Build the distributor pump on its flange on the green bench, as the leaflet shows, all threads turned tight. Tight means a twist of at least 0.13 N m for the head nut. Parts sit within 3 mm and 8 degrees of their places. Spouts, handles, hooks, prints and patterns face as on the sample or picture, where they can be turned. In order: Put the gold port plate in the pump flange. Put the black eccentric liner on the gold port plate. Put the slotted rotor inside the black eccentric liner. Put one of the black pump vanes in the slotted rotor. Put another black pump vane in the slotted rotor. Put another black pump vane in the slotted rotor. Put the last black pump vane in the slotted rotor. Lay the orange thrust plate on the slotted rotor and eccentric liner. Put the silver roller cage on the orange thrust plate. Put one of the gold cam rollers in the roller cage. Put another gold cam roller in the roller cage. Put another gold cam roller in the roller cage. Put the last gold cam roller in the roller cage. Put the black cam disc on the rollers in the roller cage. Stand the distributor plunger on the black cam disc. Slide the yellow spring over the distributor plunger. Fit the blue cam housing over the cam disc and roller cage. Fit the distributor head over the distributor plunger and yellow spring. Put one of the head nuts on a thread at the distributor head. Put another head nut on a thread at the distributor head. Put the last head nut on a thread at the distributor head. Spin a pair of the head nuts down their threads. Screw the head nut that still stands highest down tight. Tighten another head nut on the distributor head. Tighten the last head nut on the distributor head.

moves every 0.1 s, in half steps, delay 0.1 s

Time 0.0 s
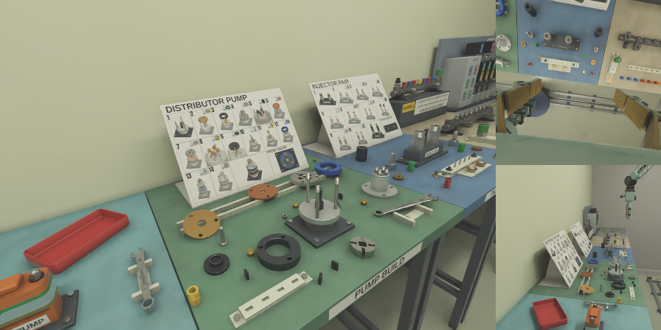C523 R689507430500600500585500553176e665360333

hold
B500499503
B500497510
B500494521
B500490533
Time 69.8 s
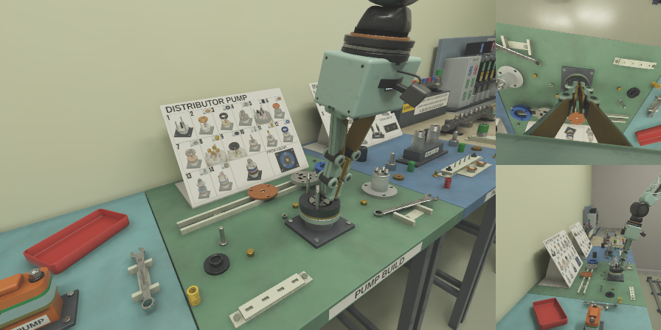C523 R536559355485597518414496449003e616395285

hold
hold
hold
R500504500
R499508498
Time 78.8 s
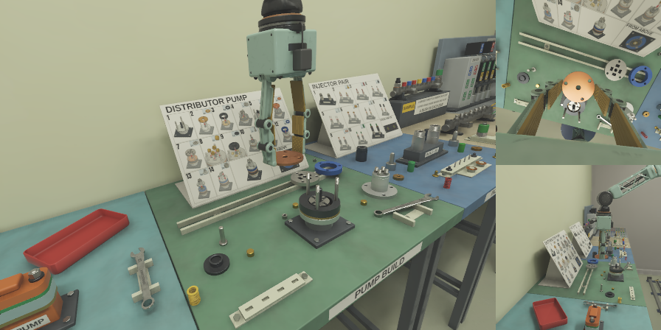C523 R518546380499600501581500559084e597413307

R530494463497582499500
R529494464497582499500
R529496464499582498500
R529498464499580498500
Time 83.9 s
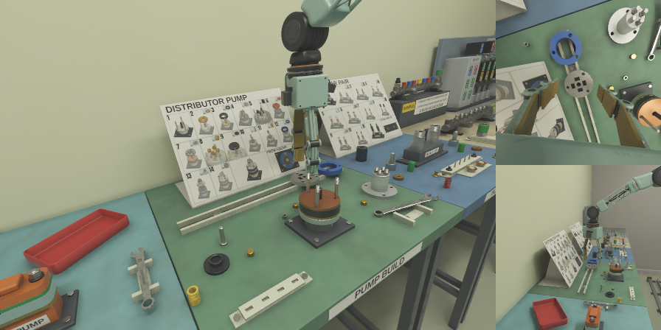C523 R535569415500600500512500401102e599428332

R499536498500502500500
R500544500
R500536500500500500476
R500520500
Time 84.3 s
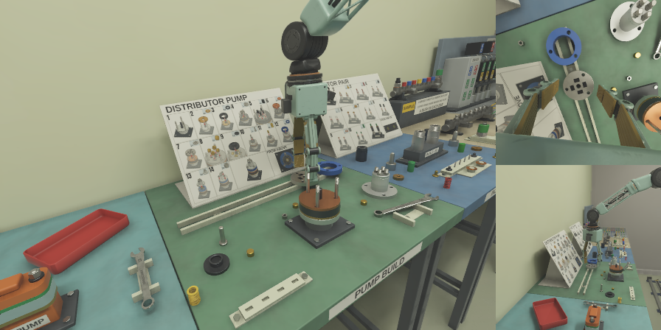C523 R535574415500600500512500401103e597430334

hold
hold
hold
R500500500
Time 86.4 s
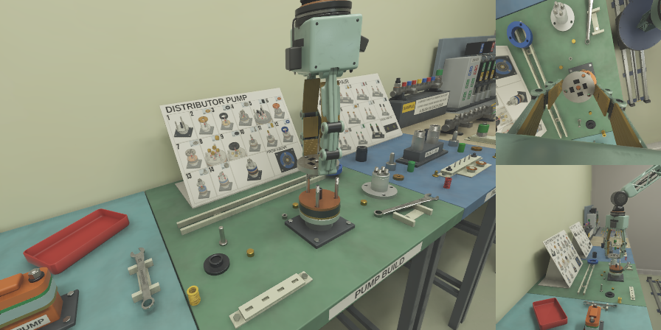C523 R532546365500600502512502401084e608402296

R500514487
R499508498
hold
hold
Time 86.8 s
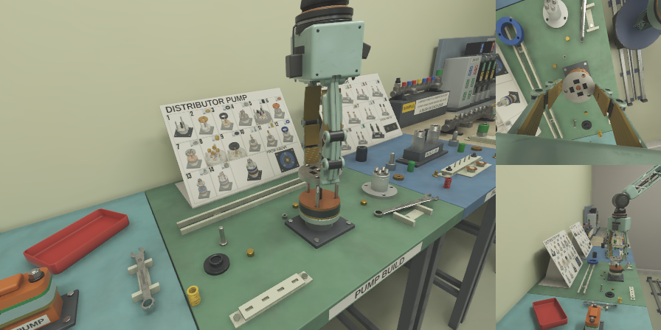C523 R532549362500600500512500401084e608402295

hold
R502506499
R502514499
R500522500
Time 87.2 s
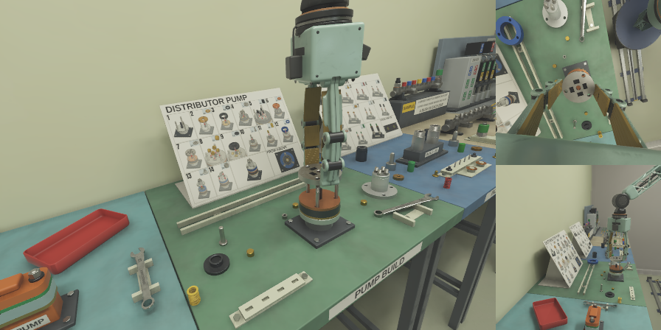C523 R532550362500600500512500401084e607402295

R500526500
R500538500
R500546500
R500540500
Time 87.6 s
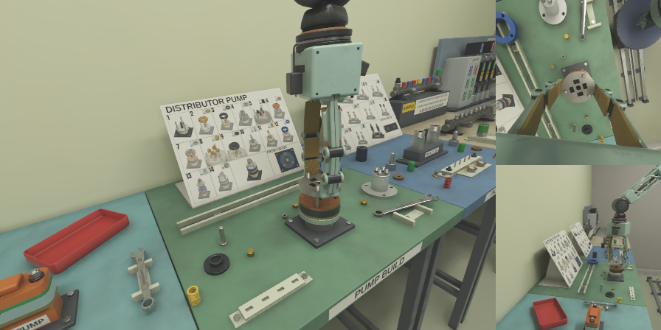C523 R532557362500600500512500401084e605404297

R500528500500500500513
R500510500
hold
hold
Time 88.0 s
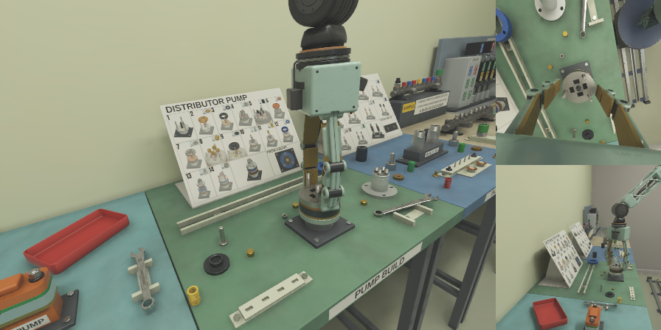C523 R532562362500600500512500401097e603406300

hold
hold
R500480500
R500458500
R496436497500496500500
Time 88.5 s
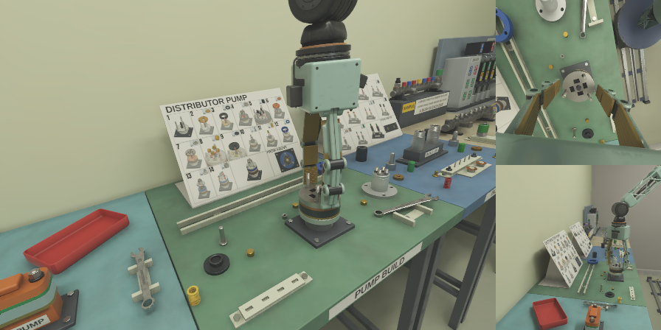C523 R532560362500600500512500401097e603406299

R488434495499488498500
R463448481499466498500
R434470469499442498460
R408500458500420500460
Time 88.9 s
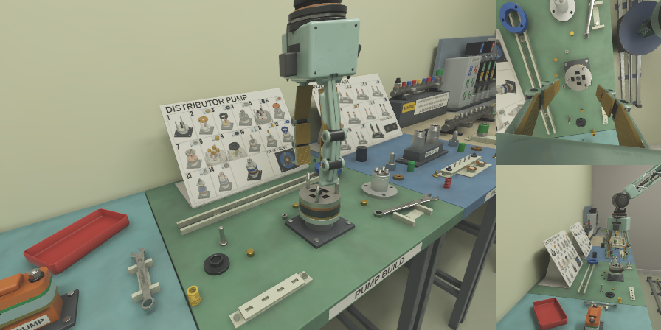C523 R527547360500600500529500404097e606403295

R396520453500408500460
R397538451500406500460
R401552455500412500461
R424562463499432503500
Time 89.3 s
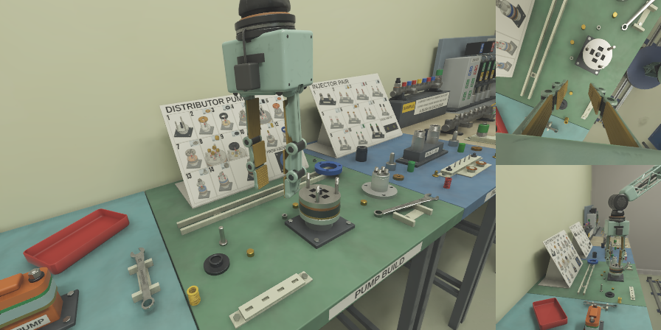C523 R506552350502600500580499441050e593409293

R443568474497450504500
R467572486497470504500
R480572492500482504500
R493556495500492504500
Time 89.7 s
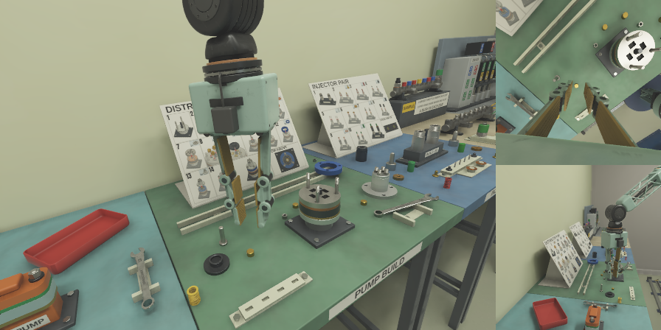C523 R496566346502600500595498470033e580417294

R499532498
R501514502
hold
hold
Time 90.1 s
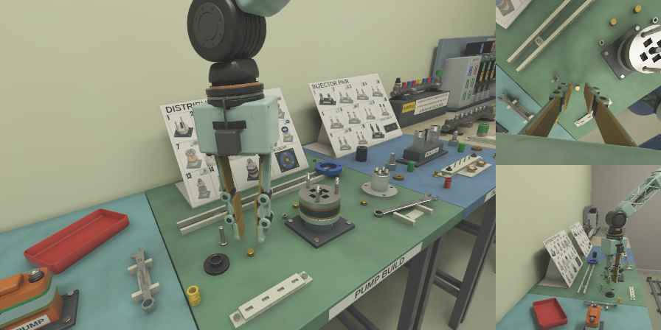C523 R495572345500600500596500472033e577420296

hold
hold
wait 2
R497516499500480500500
R496530500500462500500
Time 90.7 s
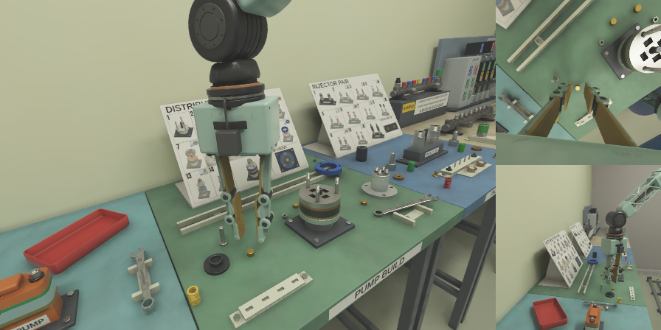C523 R495572345500600500596500473033e578420296

R496540500500468500500
R499532498500484500480
R500518500500494500500
R500506500
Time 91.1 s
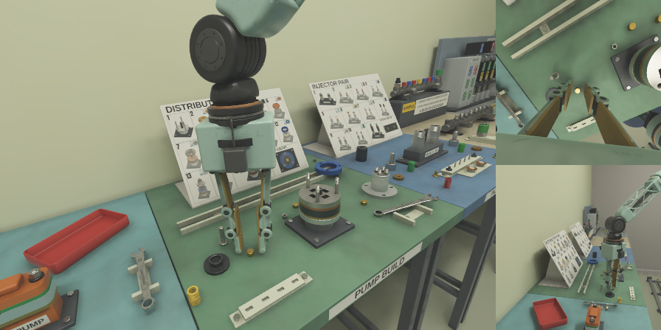C523 R494580345500600500600500492033e575423297

hold
hold
hold
hold
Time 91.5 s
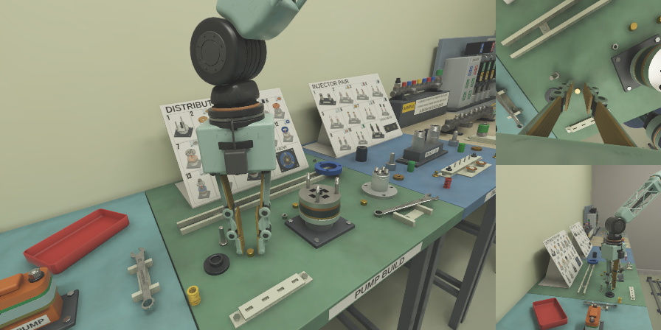C523 R494580345500600500600500492022e574423297

hold
hold
hold
R500478500
R503454501500498500500
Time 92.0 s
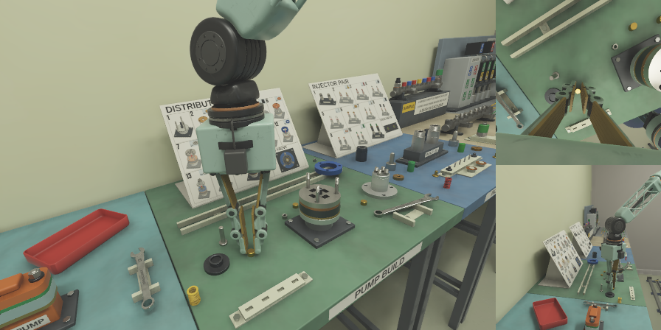C523 R494580345500600500600500492014e574423297

R509422504500488500500
R520404508500474500500
R536400513500452500500
R550408517500432500500
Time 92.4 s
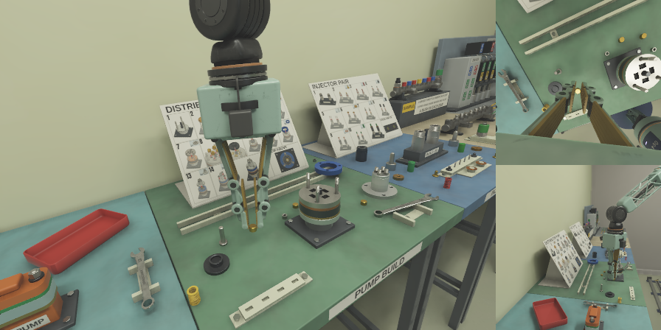C523 R497563346500600500600500506014e581417294

R557434522499424498500
R561454522499422498500
R559470521500422496500
R559478521501424497500
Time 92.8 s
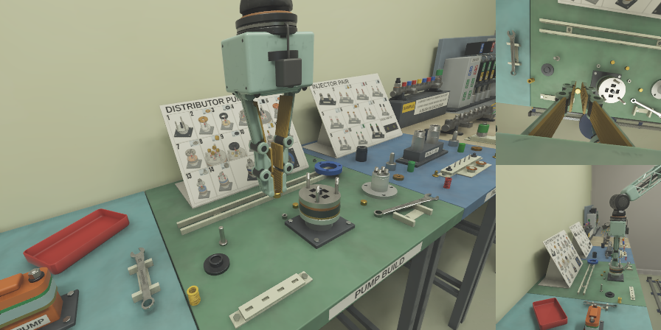C523 R509550350499600500582501557014e594408292

R556486520501424497500
R557490522501426497500
R555492518500426496500
R556492520501426497500
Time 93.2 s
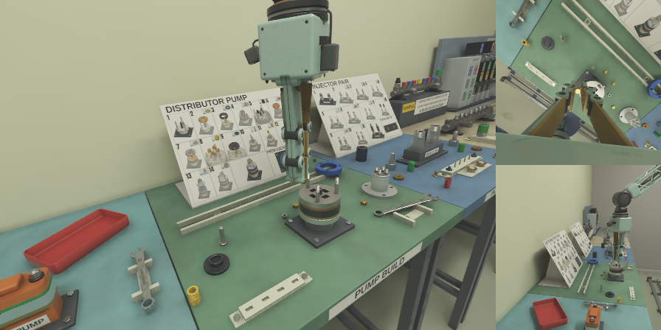C523 R521547354499600500540500592014e602403292

R556494520499424498500
R558498519499424498500
R556500520501426497500
R555506518501430497500
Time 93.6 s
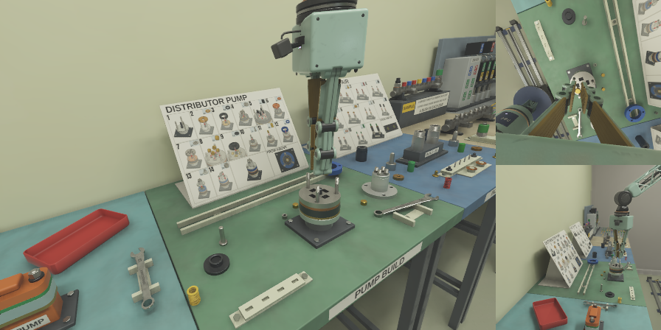C523 R533546358499600499485500599014e609400292

R548512518501436497500
R531524511501456497500
R514524504501480497500
R499520498
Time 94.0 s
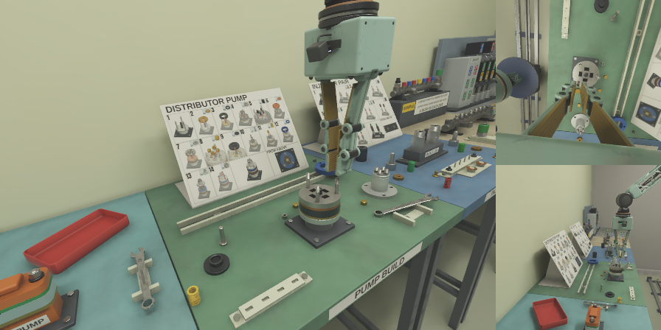C523 R542549361499600500449500586014e613399293

R493508495
R490500494
R490498494
R490500494
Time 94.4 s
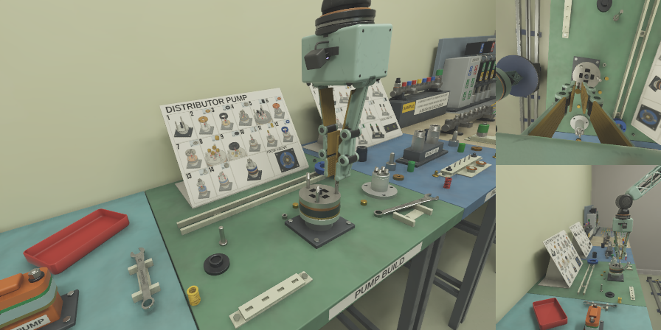C523 R540551360501600500448500586014e612400294

R490500494
R491502496
R491504496
R493506495
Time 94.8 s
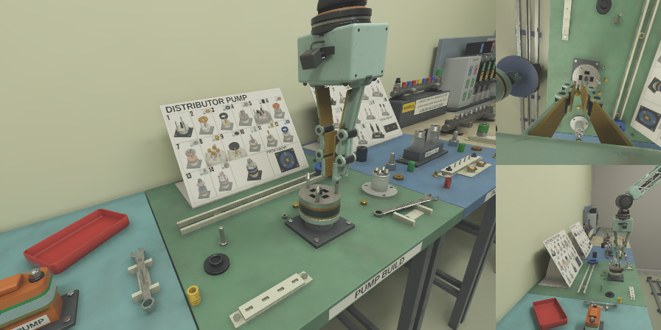C523 R539550360501600500448500586014e611400293

R494506497
R496506497
R497504499
R496496500
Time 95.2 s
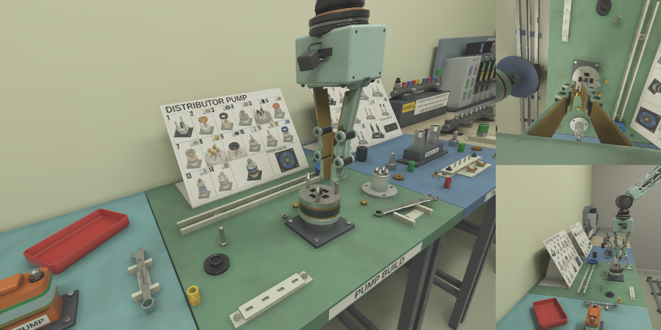C523 R538551359501600500448500586014e610400293

R491488505
R482490512
R472506520
R476530515
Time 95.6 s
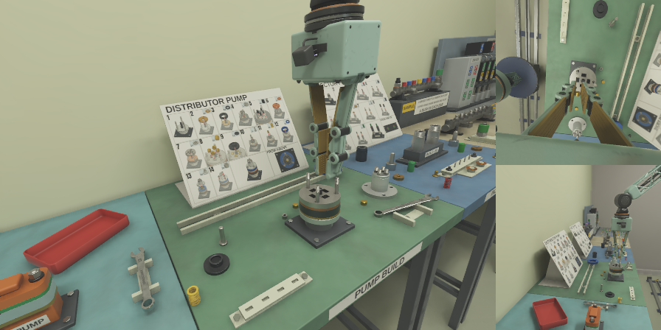C523 R535549361500600500448500586014e610401294

R490544507
R498540501
R500528500
hold
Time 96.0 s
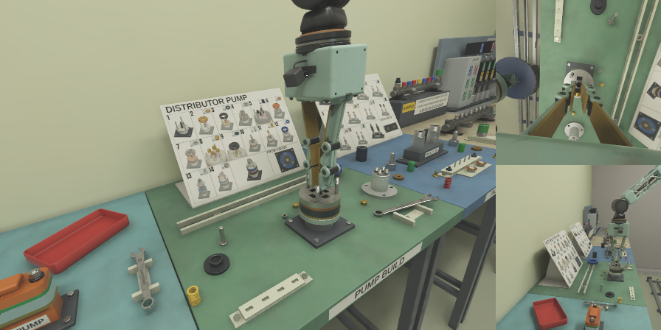C523 R533557362501600500448501586014e605405298

R502504499
hold
hold
R497504499
R496506497
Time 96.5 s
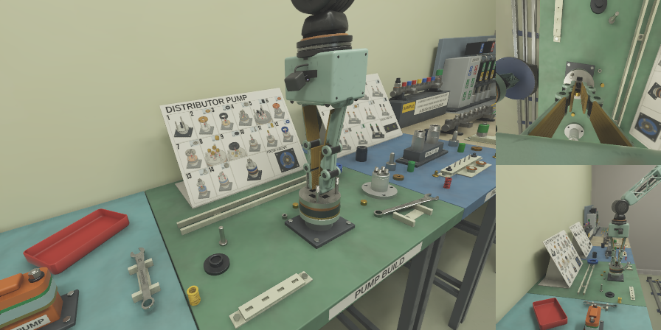C523 R533558362500600500448500586014e604405298

R497508499
R500506500
R501504502
R501502502
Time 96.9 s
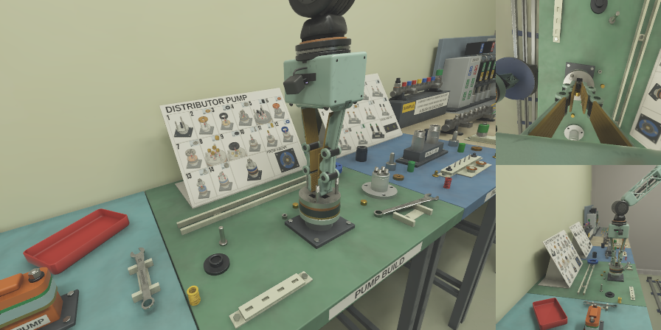C523 R533559362501600500448500586014e604405299

R504502503
hold
R503502501
R500502500
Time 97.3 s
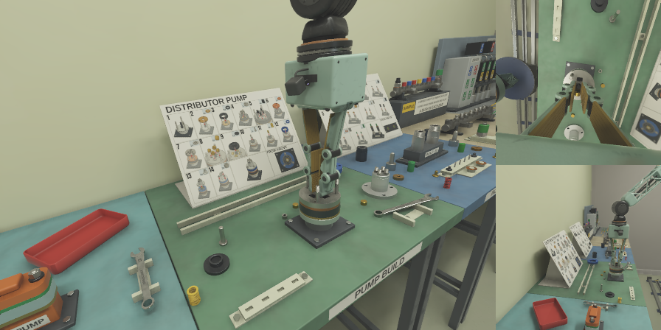C523 R533560362500600500448500586014e604405299

hold
R497504499
hold
hold
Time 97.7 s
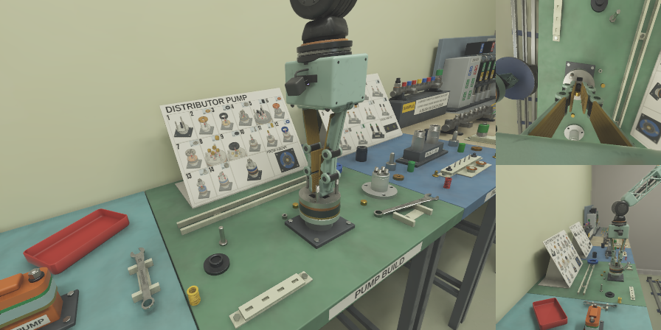C523 R533560362501600500448500586014e604406299

hold
R497502499500500500505
hold
hold
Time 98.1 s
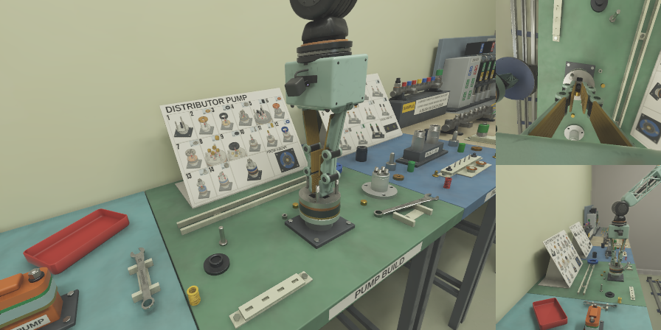C523 R533560362501600500449500586014e604406299

hold
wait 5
R499502503500500500492
hold
hold
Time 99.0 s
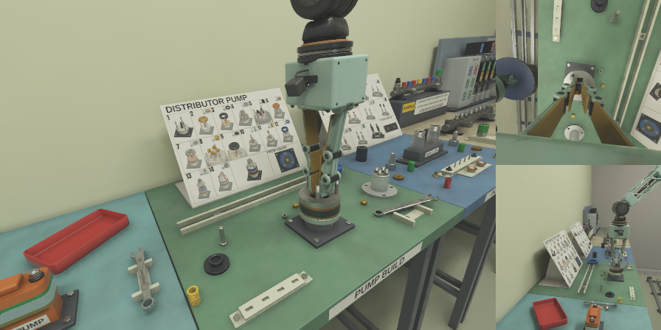C523 R533560362500600501449500586018e604405298

hold
hold
hold
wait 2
R500480500
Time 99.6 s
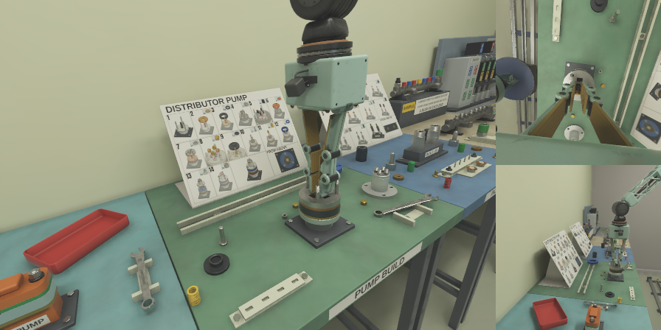C523 R533560362500600500449500586013e604405299

R500460500
R500444500498500501500
R501446506497500504500
R510458527492500511500
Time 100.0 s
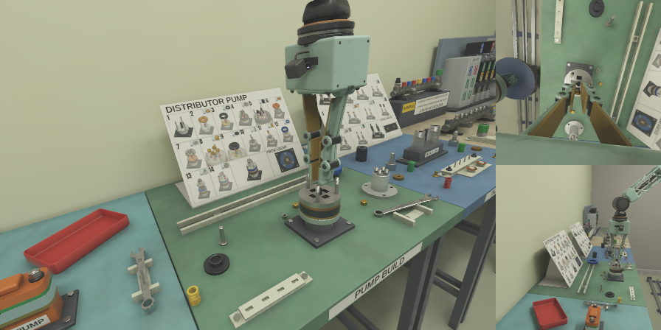C523 R533552362500600500449500586013e606403296

R519476549487500518500
R526498566484500525500
R528508569483500527500
R527512572484500529500
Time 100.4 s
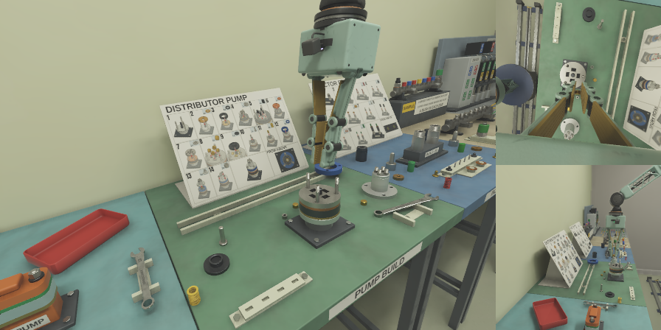C523 R537548372487599491448500586013e613402302

R526516574484500529500
R527522572484500529500
R528534569486502528500
R527546567486502525500
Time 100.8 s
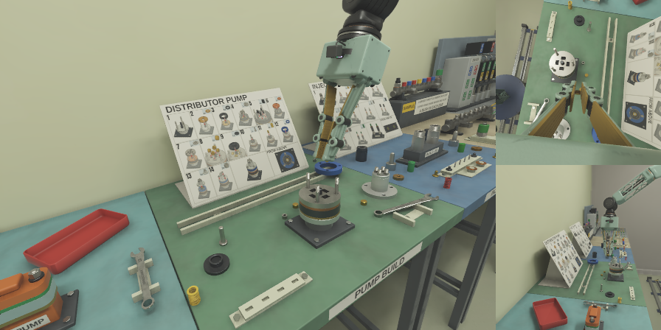C523 R543552387467592479448501585013e620408318

R523558560487502523500
R515570546490500519500
R512574532492500515500
R507574521498502508500
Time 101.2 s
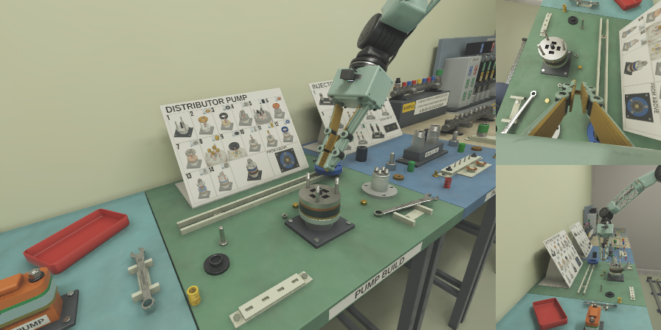C523 R547564398454584471448501585013e624419336

R506570511499502503500
R502550504
R500528500
R499510498
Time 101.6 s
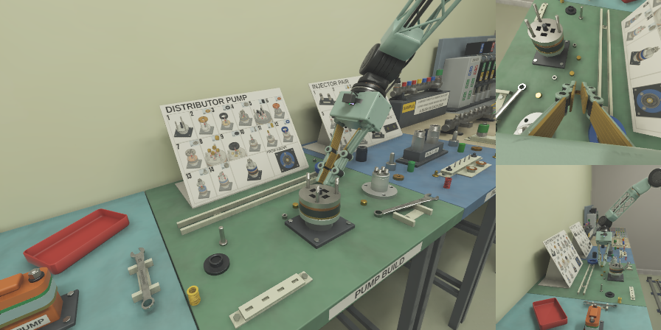C523 R548577401451582470448501586013e624427346

R500504500
hold
hold
R500508500
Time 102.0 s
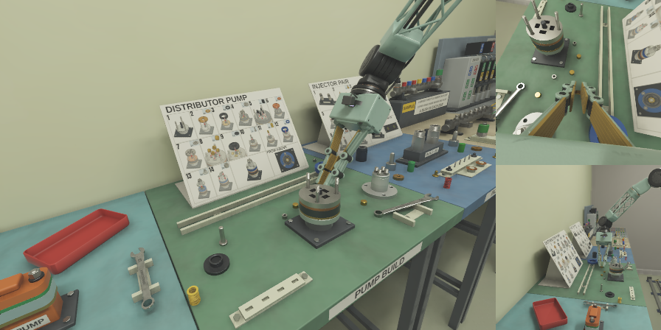C523 R548577401451582470448500586013e623428346

R502514499501500502519
hold
R500502500
hold
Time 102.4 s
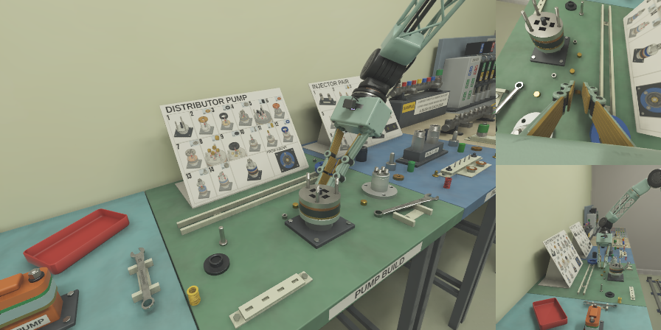C523 R548579401451582471448499586028e623428347

hold
hold
hold
R499502498506500490500
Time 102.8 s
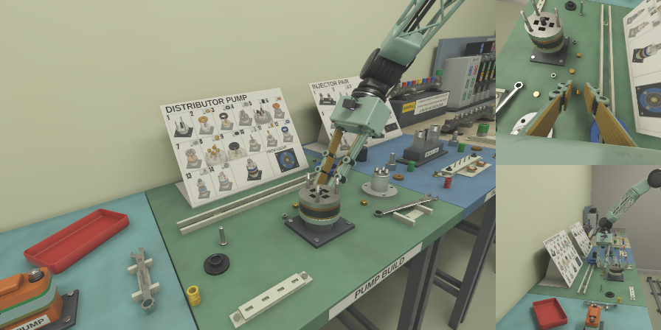C523 R548579401451582471448499586033e623428347

R496502497512500480500
R493502495515500474500
R496504497518500470500
R495504498518500470500
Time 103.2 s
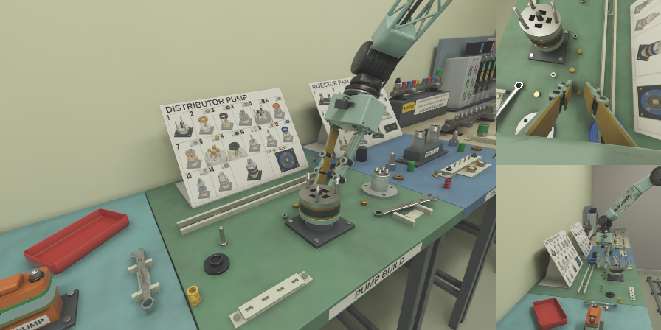C523 R547580400462590477448500586033e619425342

R494504497518500470500
R495506498518500470500
R495504496520500469500
R495506498520500469500
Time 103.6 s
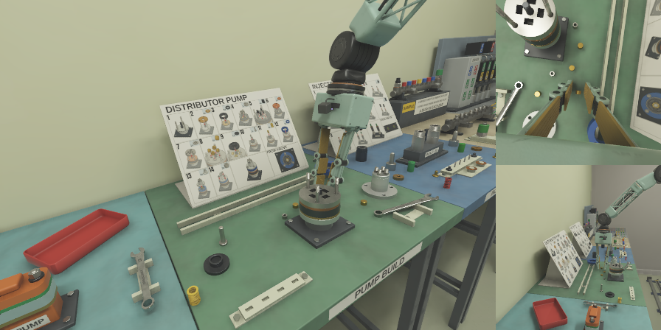C523 R546580400482598489449500586033e611422334

R494506497518500470500
R494504497518500470500
R494504497518500470500
R494504497518500470500
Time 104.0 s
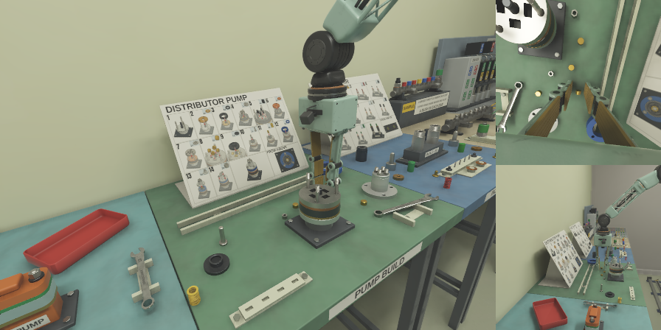C523 R545581399503600501449500586033e602422327

R495506496518500470500
R495510496518498470500
R494510497515498476500
R497510499503500496500
